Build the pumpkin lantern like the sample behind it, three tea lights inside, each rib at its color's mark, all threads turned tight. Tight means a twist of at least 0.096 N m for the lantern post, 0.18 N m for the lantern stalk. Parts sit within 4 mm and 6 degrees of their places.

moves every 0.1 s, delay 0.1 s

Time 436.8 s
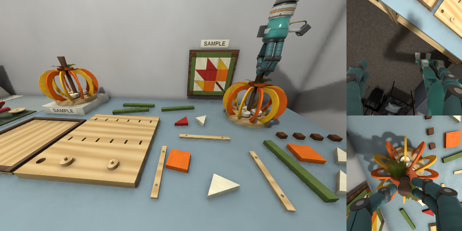C528 R582511362500600501489501401026t500478646i512521646m488522647e616455296 L398478229500600499590500543126t500575645i512426647m488426647e385437158 E475529

R500500500500460500500
R499500500500475500500
R500500500500491500500
R500500500
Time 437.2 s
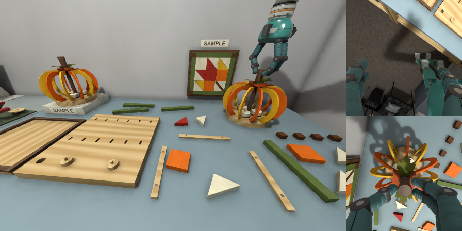C528 R582511362500600500535500406026t500478646i512521646m488522647e616455296 L398478229500600499590500543126t500575645i512426647m488426647e385437158 E475529

hold
Rt500505500i500496500m500495500
Rt500506500i500495500
Rt500506500m500495500
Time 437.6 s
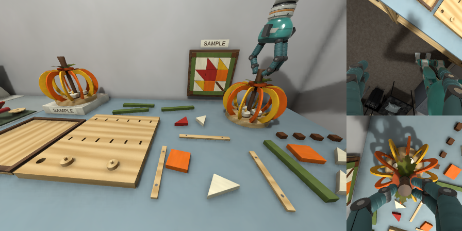C528 R582511362500600500536500407020t500481646i512519647m488519647e616455296 L398478229500600499590500543126t500575645i512426647m488426647e385437158 E475529

Rt500501500i500495500m500494500
Ri500499500m500495500
Rt500500499m500494500
R500500500500503500500t500509497i500496498m500496498
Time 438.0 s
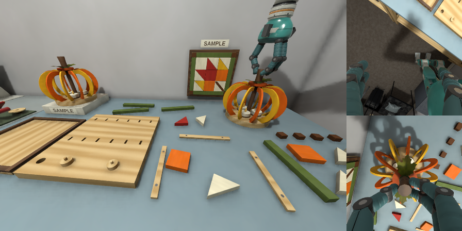C528 R582511362500600500535500406018t500481646i512517647m488515647e616455296 L398478229500600499590500543126t500575645i512426647m488426647e385437158 E475529

R500501501500518500500t500516494i500491496m500493496
R501502501500534500500i500491497m500493496
R501502500500542500500m500491496e500497499
R501502500500543500500t500512495i500491497
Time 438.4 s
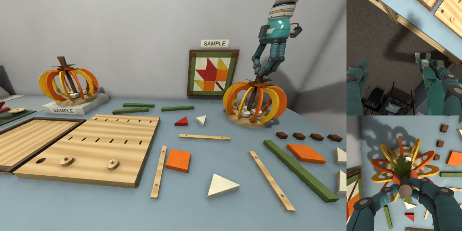C528 R582511362500600500494500400014t500484645i512516646m488515646e616455296 L398478229500600499590500543126t500575645i512426647m488426647e385437158 E475529

R501502500500543500500t500514494i500490496m500490496
R501502500500543500500t500515494i500489496m500489496
R501502500500544500500t500516493i500488496m500488495
R501502499500544500500t500517493i500487496m500487495
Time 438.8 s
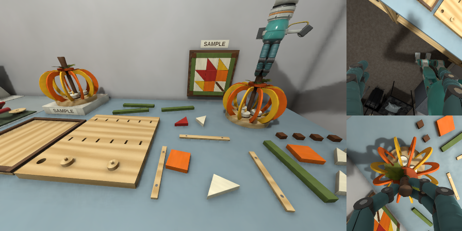C528 R583512362500600500434500424014t500484645i512516646m488515646e616455296 L398478229500600499590500543126t500575645i512426647m488426647e385437158 E475529

R501502499500543500500
R501502499500543499500e500496499
R501502499500544499500
R501502499500544500500
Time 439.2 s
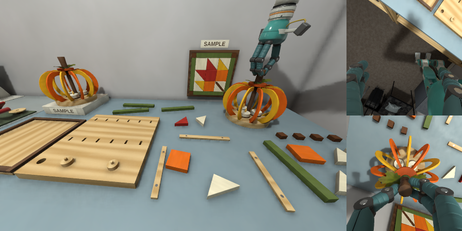C528 R583512362500600500402501480014t500484645i512516646m488514646e616454296 L398478229500600499590500543126t500575645i512426647m488426647e385437158 E475529

R501502499500543500500
R501502499500543500500
R500502499500543500500
R500502499500543500500
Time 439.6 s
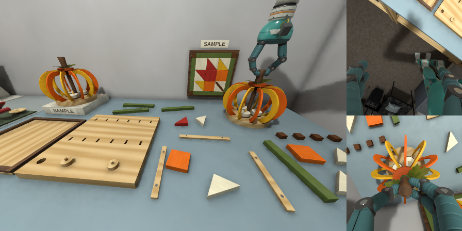C528 R583512361500600500410500543014t500484645i512516646m488514646e616454295 L398478229500600499590500543126t500575645i512426647m488426647e385437158 E475529

R500502499500543499500
R500502499500544499500
R500502499500544500500e500497500
R500502499500543500500
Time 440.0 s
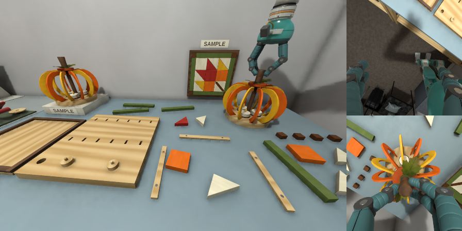C528 R583512361500600500455500589014t500484645i512516646m488514646e616454295 L398478229500600500590500543126t500575645i512426647m488426647e385437158 E475529

R500502499500543500500
R500502500500544499500
R500502500500543499500
R500502500500543500500
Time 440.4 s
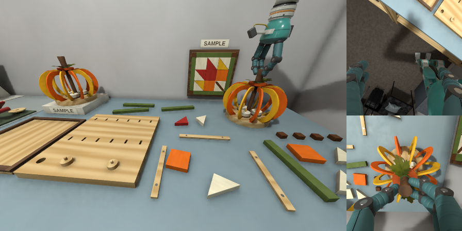C528 R583511361501600499518500598014t500484645i512516646m488514646e616453296 L398478229500600500590500543126t500575645i512426647m488426647e385437158 E475529

R500502500500543500500
R500502500500544500500e500497499
R500502500500544499500
R500502500500544499500
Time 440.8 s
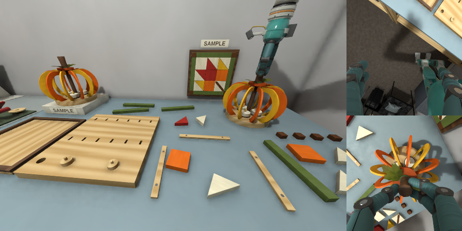C528 R582511361500600499574500567014t500484645i512516646m488514646e616453296 L398478229500600500590500543126t500575645i512426647m488426647e385437158 E475529

R500502500500543500500
R500502500500543500500
R500502501500544500500
R500502501500544500500
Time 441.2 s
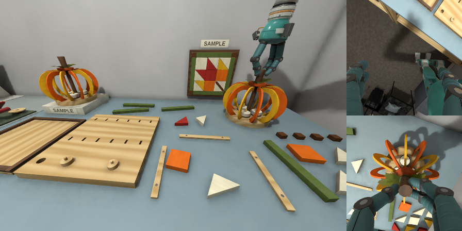C528 R582511361499600499600501509014t500484645i512516646m488514646e616453296 L398478229500600499590500543126t500575645i512426647m488426647e385437158 E475529

R501502500500544500500e500498500
R501502500500544499500
R501502501500544499500
R501502501500540500500
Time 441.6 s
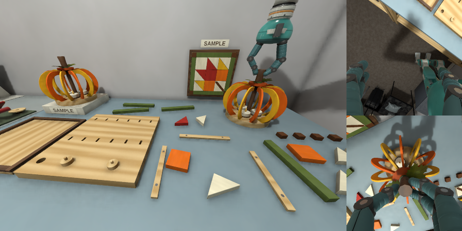C528 R582511362500600500585500447014t500484645i512516646m488514646e616452296 L398478229500600499590500543126t500575645i512426647m488426647e385437158 E475529

R501502500500525500500
R501502500500509500500
hold
hold
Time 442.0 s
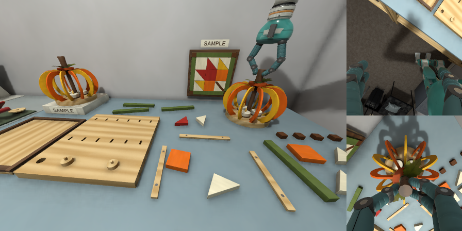C528 R582511362499600500570500429014t500484645i512516646m488515646e616452296 L398478229500600499590500543126t500575645i512426647m488426647e385437158 E475529

R501501500t500513495i500490497m500490497
R501500500t500504499i500497499m500497499
Rt500499500i500501500m500501500
R501499500500497500500t500498500i500502500m500502500
R501499500500482500500t500497500i500503500m500503500
R501499500500465500500t500497500i500504500m500504500
R500500500500458500500i500502500e499499501
